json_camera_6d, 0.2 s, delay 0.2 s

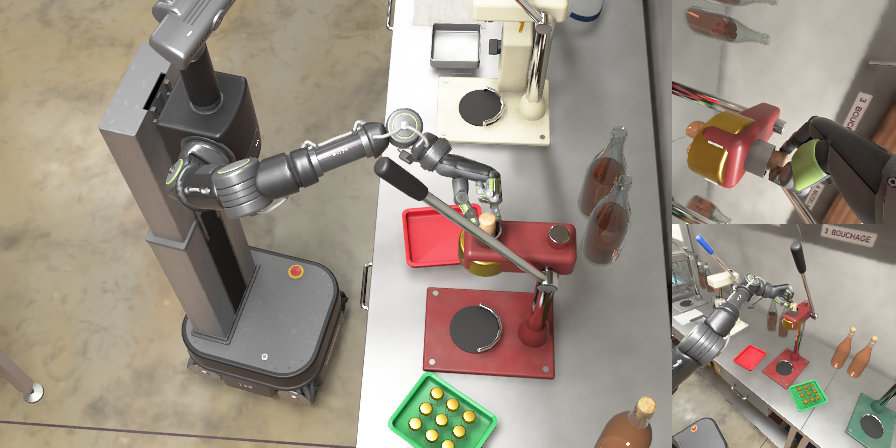R 265 -13 1639, 23 97 -2, 97 -23 -2, 14, tips 16 29 113, 19 68 113, 6 51 62, -12 48 55, -26 46 51. Camera 1916, -8 -50 -86
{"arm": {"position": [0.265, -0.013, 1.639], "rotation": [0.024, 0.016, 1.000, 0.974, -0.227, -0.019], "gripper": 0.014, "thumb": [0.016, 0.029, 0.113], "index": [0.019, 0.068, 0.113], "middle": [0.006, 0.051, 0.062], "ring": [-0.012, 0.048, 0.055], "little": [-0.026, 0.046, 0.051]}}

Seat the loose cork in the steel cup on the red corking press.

{"arm": {"position": [0.267, -0.001, 1.647], "rotation": [0.001, -0.085, 0.996, 0.975, -0.222, -0.020], "gripper": 0.000, "thumb": [0.022, 0.055, 0.104], "index": [0.021, 0.049, 0.109], "middle": [0.006, 0.051, 0.061], "ring": [-0.012, 0.048, 0.055], "little": [-0.025, 0.046, 0.051]}}
